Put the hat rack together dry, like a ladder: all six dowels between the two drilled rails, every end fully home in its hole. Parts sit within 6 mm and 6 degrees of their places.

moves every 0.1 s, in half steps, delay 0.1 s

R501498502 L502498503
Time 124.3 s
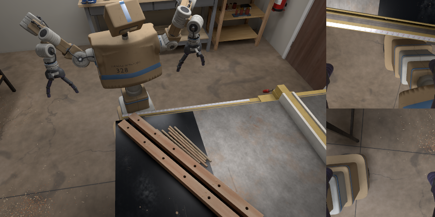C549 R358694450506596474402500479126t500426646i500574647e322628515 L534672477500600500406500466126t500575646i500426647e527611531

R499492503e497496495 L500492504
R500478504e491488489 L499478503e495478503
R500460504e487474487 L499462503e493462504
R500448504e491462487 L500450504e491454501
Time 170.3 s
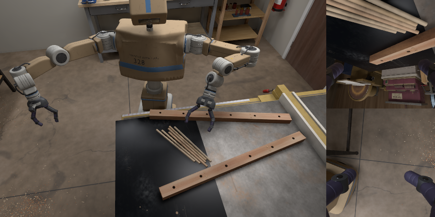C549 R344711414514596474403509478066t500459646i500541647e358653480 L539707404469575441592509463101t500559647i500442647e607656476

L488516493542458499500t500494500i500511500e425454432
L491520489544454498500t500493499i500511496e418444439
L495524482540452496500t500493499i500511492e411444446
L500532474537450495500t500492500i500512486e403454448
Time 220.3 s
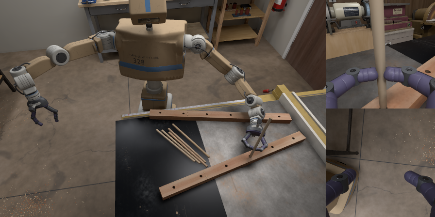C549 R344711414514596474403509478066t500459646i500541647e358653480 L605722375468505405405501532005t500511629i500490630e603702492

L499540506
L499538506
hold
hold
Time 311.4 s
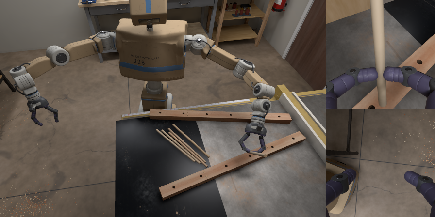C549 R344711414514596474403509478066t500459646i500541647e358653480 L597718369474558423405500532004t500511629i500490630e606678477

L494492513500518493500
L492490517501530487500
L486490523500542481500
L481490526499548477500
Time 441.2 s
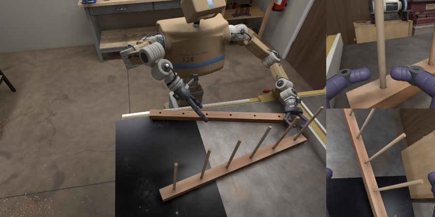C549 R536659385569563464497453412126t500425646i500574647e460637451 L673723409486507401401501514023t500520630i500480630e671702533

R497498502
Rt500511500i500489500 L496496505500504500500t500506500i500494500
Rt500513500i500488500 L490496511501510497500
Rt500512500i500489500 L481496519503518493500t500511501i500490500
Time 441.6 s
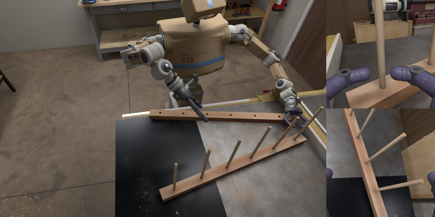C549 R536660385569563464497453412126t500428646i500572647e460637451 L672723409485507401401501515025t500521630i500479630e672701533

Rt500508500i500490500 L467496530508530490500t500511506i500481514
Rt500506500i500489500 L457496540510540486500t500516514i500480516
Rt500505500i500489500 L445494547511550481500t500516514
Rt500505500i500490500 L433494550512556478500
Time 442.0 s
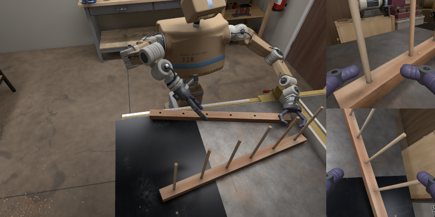C549 R536659384569563464497453412101t500441646i500558647e460637451 L668723413470512405405505530052t500533634i500465638e675696534

Rt500506500i500489497 L425494550512558478500
Rt500507500i500489494 L416492547511560476500
Rt500508500i500489490 L407490543511558476500
Rt500508497i500495493 L396488541512558474500
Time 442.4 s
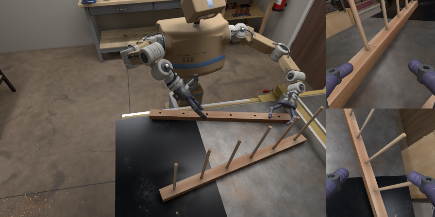C549 R536659384569563464497453412077t500449646i500542645e460637451 L651723424437528428429516568076t500546646i500454646e678687531

Rt500508494i500497494 L387490539510554472500e491448437
Rt500508492 L382490535510550472500
Rt500505493 L376492532510546472500
Rt500504498i500497499 L372494530512544471500
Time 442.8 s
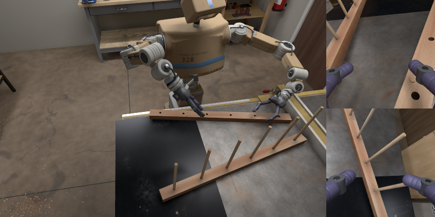C549 R536660384569563464497453412060t500460641i500536636e460637451 L628722433422545457462520590076t500547646i500454646e677677520

Rt500505501i500491498 L371498528513538472500
Rt500500499i500501500 L374502529514532474500
Rt500501499i500499500 L376510532517526475500
Rt500498497i500505501 L386514533518520479500e436482430
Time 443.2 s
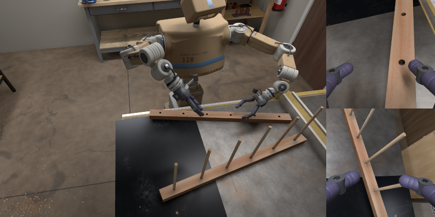C549 R536660384569563464497453412050t500465639i500531635e460637451 L602723439424563484492516598076t500547646i500454646e669672505

L397514533518514484500
L423514528514510489500
Rt500500499 L446510520512506492500
L471506514508504497500
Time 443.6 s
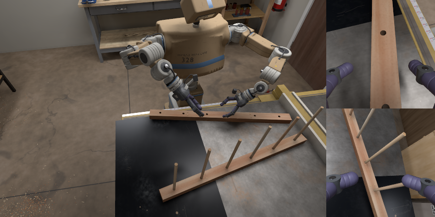C549 R535660384569563464497453412056t500463636i500535636e460637451 L581727445432573501505504600076t500547646i500454646e657669493

L487500509
hold
hold
hold
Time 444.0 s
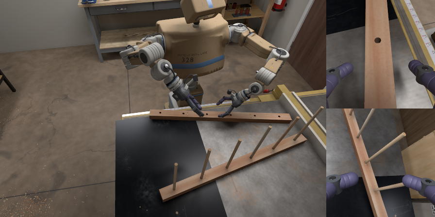C549 R536659384569563464497453412055t500464635i500536636e460637451 L577728447433574505507500600076t500547646i500454646e654670490

hold
hold
R499500506
hold
L499498503
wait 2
L501506502
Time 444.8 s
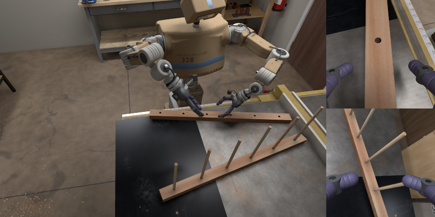C549 R535660384569563464497453412056t500464635i500536636e460637451 L577728447433574505507500600076t500547646i500454646e654670491

L500516500500498500500
L499532498
L498542497499498498500
L498546497499498498500
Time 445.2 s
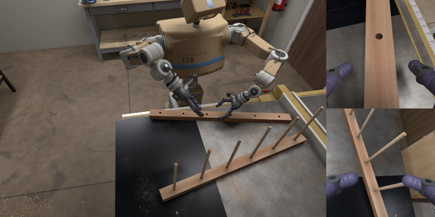C549 R535660384569563464497453412056t500464635i500536636e460637451 L577733446433574504506500600076t500547646i500454646e653672490

L498542501t500498500i500505495
L499532503
L501522502t500498499i500506493
L501512502t500496496i500505493
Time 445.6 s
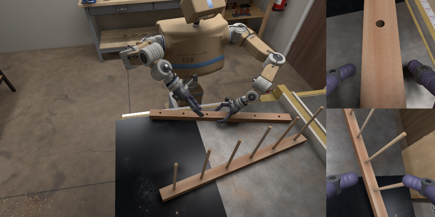C549 R535660384569563464497453412056t500464635i500536636e460637451 L577741446433574504506500600069t500545646i500459642e651677490

Lt500495493i500505493
Lt500495493i500505493
Lt500495493i500505494
Li500505496
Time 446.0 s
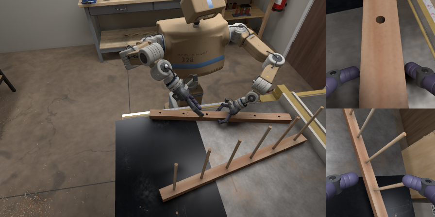C549 R535660384569563464497453412056t500464635i500536636e460637451 L577743446433575504505500600056t500539639i500466633e651678490

L499498503t500497496i500504498
Lt500498496i500504499
Lt500497496i500505500
Lt500496496i500501500
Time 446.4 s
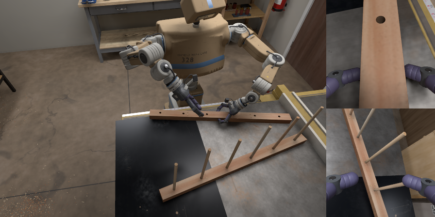C549 R535660384569563464497453412056t500464635i500536636e460637451 L577743445433575503505500600048t500535633i500471631e651678490

Lt500496501i500506498
Lt500487499i500519491
Lt500479495i500529484
Lt500477492i500531481
L501492502t500478491i500532481
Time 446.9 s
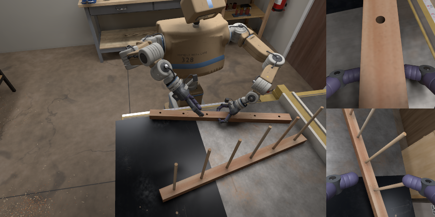C549 R535660384569563464497453412056t500464635i500536636e460637451 L577743446433575504505500600044t500532633i500472630e651678490

L501486502t500478488
L499472503
R500496504 L499456503
L499442503
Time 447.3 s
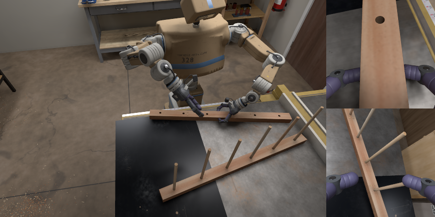C549 R535660384569563464497453412056t500464635i500536636e460637451 L577741446434575504505500600043t500532633i500472630e651677490

L502426503
L502418503501500502500e504454495
L501418502e501452497
L501426502500500500500e497458492
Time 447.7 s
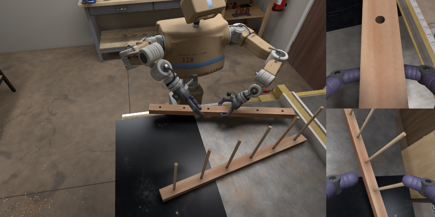C549 R535660384569563464497453412056t500464635i500536636e460637451 L577730446433575503505500600043t500532633i500472630e653670490

L499438503e495468496
L500456504e497474495
L500468504
hold
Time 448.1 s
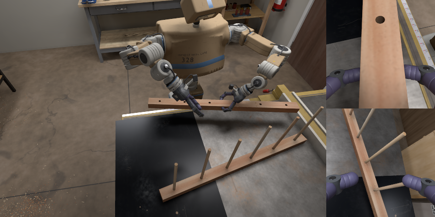C549 R535660384569563464497453412056t500464635i500536636e460637451 L577716446433574503505500600043t500532633i500472630e653664490

hold
hold
hold
B500501501
B501510510
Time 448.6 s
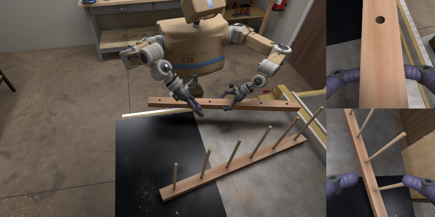C549 R535660384569563464497453412056t500464635i500536636e460637451 L577715446433574503505500600043t500532633i500472630e653663490

B503524525
B504538539
B505544544
B505540540
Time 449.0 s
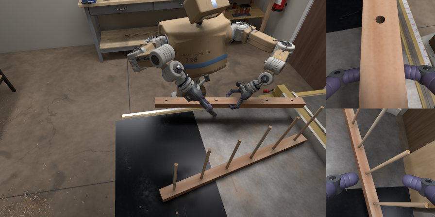C549 R553660385571563469503453412056t500464635i500536636e476637447 L591715449433575499499500600043t500532633i500472630e666663499

B503529529
hold
hold
hold
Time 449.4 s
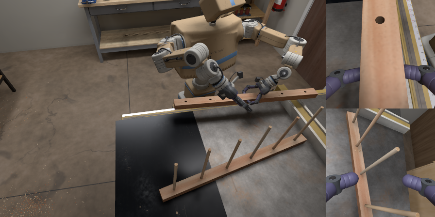C549 R581659389573564474510453412056t500464635i500536636e494637443 L613715456433574493490500600043t500532633i500472630e680663511

hold
hold
hold
hold
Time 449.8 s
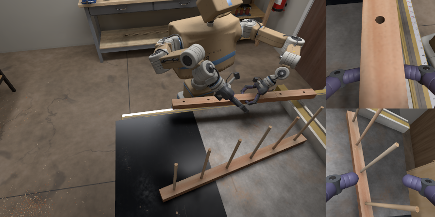C549 R579660389573563475510453412056t500464635i500536636e495637443 L611715455433574494490500600043t500532633i500472630e680663511

hold
hold
hold
L501492502494500499500
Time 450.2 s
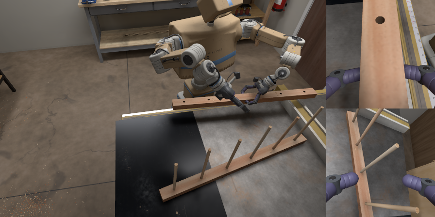C549 R579660389573563474510453412056t500464635i500536636e495637443 L611715455433574494490500600043t500532633i500472630e680663511

L501488502489500498500
L498484501482498497500
L498482497475498497500
L495478489463498495500
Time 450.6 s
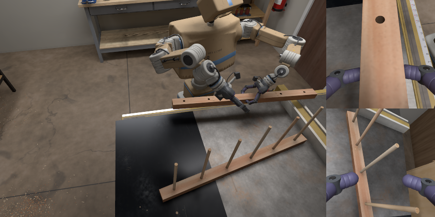C549 R579660389573563474510453412056t500464635i500536636e495637443 L611714455434574488490507599043t500532633i500472630e682663513

L494476483455496493500
L490474480451494494500
L489476476451494494500
L487474468448494493500
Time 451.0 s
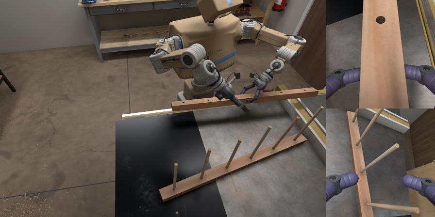C549 R579660389573563474510453412056t500464635i500536636e495637443 L610711451437571468489532594043t500532633i500473630e687667518

R502500506501500502500 L486476464450492492500
R507508515506496506500 L485478458450492492500e497532502
R514516522511494510500e539476508 L482480454450492492500e492538498
R524524530516492514500e556468514 L480484451450490489500e484548494
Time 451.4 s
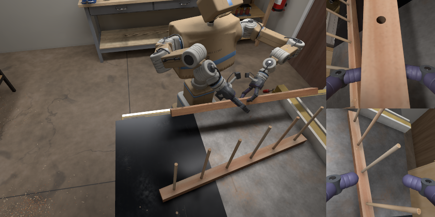C549 R579661389572565476511455412056t500464635i500536636e496637444 L607707441444555438487568572043t500533633i500474630e688672520

R530532535519490519500e581466519 L481484448449488487500e476558489
R540542543525488520500e607472526 L480484444449488487500e468562487
R543550548526488522500e622486531 L479488442451490486500e460566485
R541554550526488522500e619506530 L478490440453488485500e449566480
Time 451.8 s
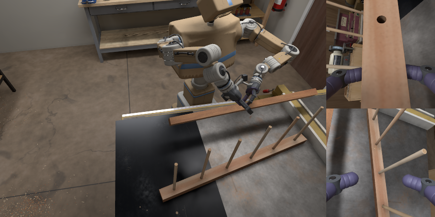C549 R586668396565575492523470407056t500464635i500536636e510630447 L603704429453533418489590542043t500534632i500474630e684684518

R540556551526488522500 L478490440454488487500e442558476
R529552548524490518500 L479492449461490487500
R522548545520490516500 L481492455466492488500
R513536535514494510500 L484492472477494491500
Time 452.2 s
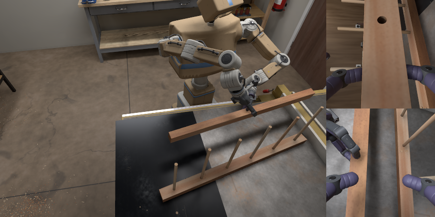C549 R594680406553584511534491406056t500464635i500536636e531633453 L600702416463510408496599512043t500535632i500475630e673695514

R507526526509496506500 L489492483484496494500
R501510516504498502500 L494492494
L496494500
hold
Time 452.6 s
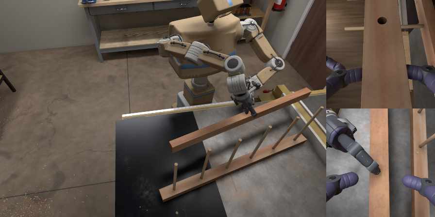C549 R597685410548586519537500407056t500464635i500536636e535636454 L598702411466501406501600500043t500535632i500475630e667699512

hold
hold
hold
L498494501
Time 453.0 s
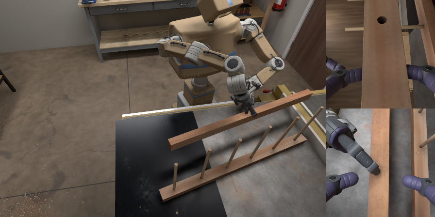C549 R597686410548586519537500407056t500464635i500536636e535636454 L598702411466500406501600500043t500535632i500475630e667699512

R495498508 L497494499
hold
R494498506
hold
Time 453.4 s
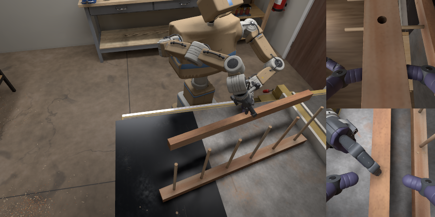C549 R596686410548586519537500407056t500464635i500536636e535636453 L597702411466500406501600500043t500535632i500475630e667699512

hold
R500508507
R501520509500498500500
R504536509
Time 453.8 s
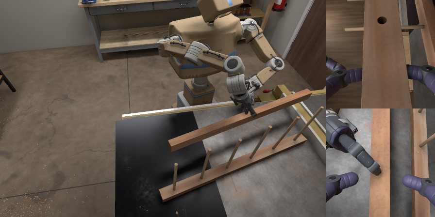C549 R596686410548586519537500407056t500464635i500536636e535636453 L597702411466500406501600500043t500535632i500475630e667699512

R505546508499498498500
R506548510
R506544510
R506540510
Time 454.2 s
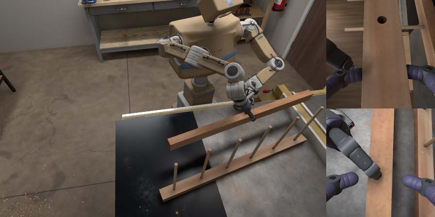C549 R598695411548586520539500408056t500464635i500536636e535640452 L597702411466500406501600500043t500535632i500475630e667699512

R505532508t500503498i500495495
R501520509t500505495
R500512507
R497504507i500496499
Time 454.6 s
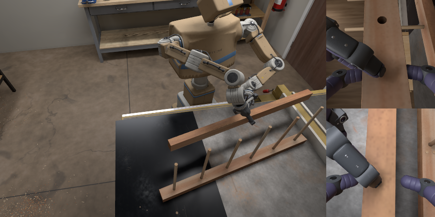C549 R600702412548586520539500408049t500466633i500532632e535644451 L597702411466500406501600500043t500535632i500475630e667699512

Rt500501499i500495500
Rt500501500i500495500
Rt500498502i500495500
Rt500497502i500495500
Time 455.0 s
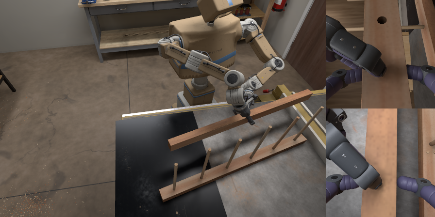C549 R600703412548586520539500408043t500469630i500528631e535644450 L597702411466500406501600500043t500535632i500475630e667699512

Ri500495500
Ri500495500
Rt500503499i500497499
Rt500510496i500488494
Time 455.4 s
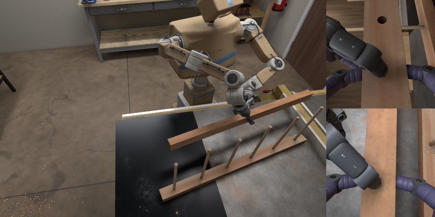C549 R600703411548586520539500408040t500466632i500522631e535644450 L597702411466500406501600500043t500535632i500475630e667699512

Rt500517493i500478487
Rt500520491i500472481
Rt500516493
Rt500519491i500470481 L501496502t500481493i500523488
Ri500470480 Lt500493498i500509497
Ri500469480 Lt500501501i500499500
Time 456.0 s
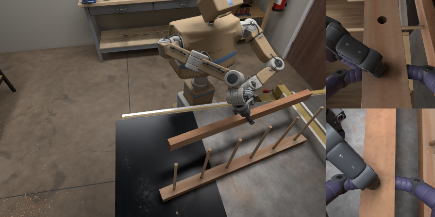C549 R600703412548586520539500408029t500474630i500520630e536644450 L597702411466500406501600500043t500535632i500475630e667699512

Ri500469479 Lt500503504i500497500
Lt500503507i500494500
L498498501500500500500t500509513i500485515
Lt500506510i500487514
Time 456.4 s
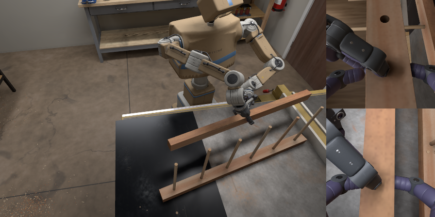C549 R600704412548586520539500408029t500474630i500519631e535645450 L598701411466500406501600500054t500542638i500472630e667699512

Lt500502506i500490512
Lt500498501i500495504
Lt500497499
L499498503t500498498
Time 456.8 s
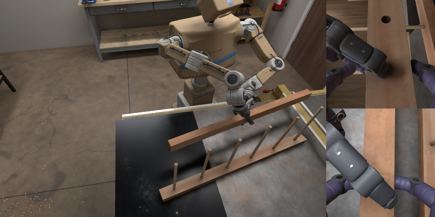C549 R600704412548586520539500408029t500474630i500519631e535645450 L597702411466500406500600500070t500545647i500458645e667699511

hold
hold
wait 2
L499498506
L499498513
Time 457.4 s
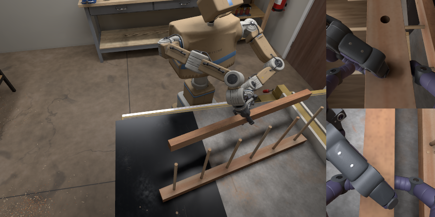C549 R600704412548586520539500408029t500474630i500519631e535645450 L597702411466500406501600500069t500543645i500457645e667699512

L496496531
L494496549
L492496565e517510520
L492498569
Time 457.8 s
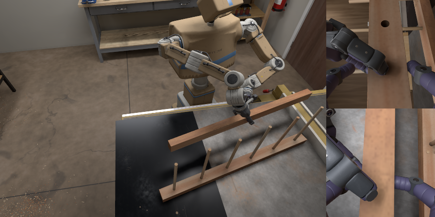C549 R600704411548586520539500408029t500474630i500519631e535645450 L597702416466501406501600500069t500543645i500457645e669700514

L493496556
L494498539
L496498519
hold
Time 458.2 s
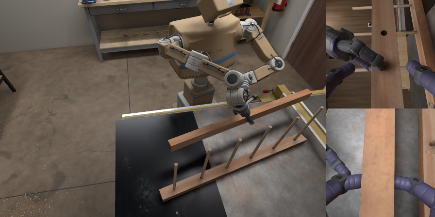C549 R600704412548586520539499408029t500474630i500519631e535645450 L596702428466501406501600500069t500543645i500457645e671703518

hold
hold
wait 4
R492486505497500499500 Lt500498497i500505494
R489476505493500497500 L498496504t500496493i500505493
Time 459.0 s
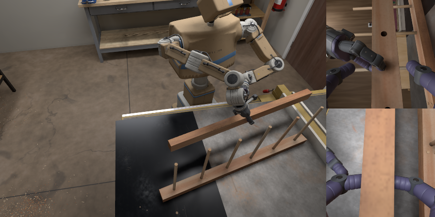C549 R600704412548586520539500408029t500474630i500519631e536645450 L596702428466500406501600500069t500543645i500457645e671704519

R484458501487500494500 L497496507t500496493i500504493
R477440498483500492500 Lt500496494i500504493
R468424494477500491500 L497498507t500497496i500504494
R466414491472500490500 L500498504501500502500i500505494
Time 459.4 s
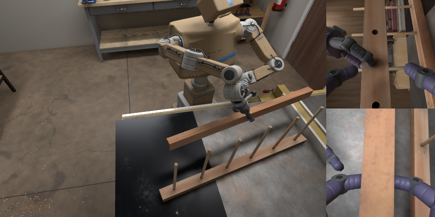C549 R598697410551585512538490408029t500474630i500519631e528640448 L596702429466500406500600500058t500538637i500464637e671704519

R464408485466500488500 L509500499503498508500t500498498i500504496
R467406478464500485500 L523500492505496516500t500498497i500504498
R471408469463500483500 L542504487509494525500t500497496i500504499
R475414461461500484500 L555504482513490535500t500496496i500505499
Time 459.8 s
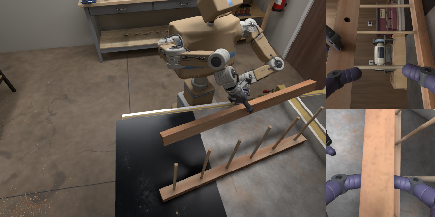C549 R591679405559581492536465413029t500474630i500519631e509634445 L598702428467500406495600502049t500535634i500469631e672704520

R479420449460500483500 L570506476516488544500t500496498i500505500e522492516
R486430440460500483500 L580508473521484551500t500496499i500505500e524488515
R492442429461502484500 L584508472525482553500i500505500
R501454423464502485500 L581508474526480552500t500497500i500505500
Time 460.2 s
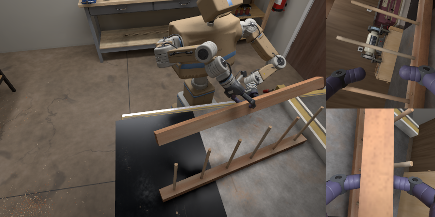C549 R587663393568567471530438427029t500473630i500518631e498632445 L612704423475503403465593512039t500530630i500475631e677703524

R506468417468502487500 L578508476526478552500t500494500i500505500
R510480420472500490500 L575510476527476549500i500505500
R512490430477500491500 L569514475527472549500t500495500i500505500
R512494445483500492500 L565516472529468548500t500497500i500505500e496490486
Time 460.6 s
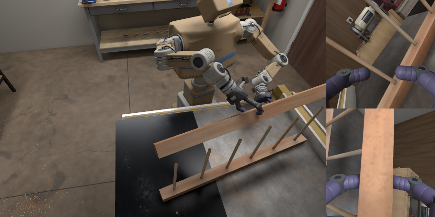C549 R588657378572554457523423441029t500472631i500518631e500635444 L627706417485512402435574519030t500526630i500479631e680701526

R511498465490502495500 L560520471526466548500t500497500i500505500e485496476
R509496480493502497500 L556522469522462545500t500496500i500505500e472504471
R506496494 L548530467518458543500t500496500i500505500e458514465
L542534461514456541500t500495500i500505500e448514460
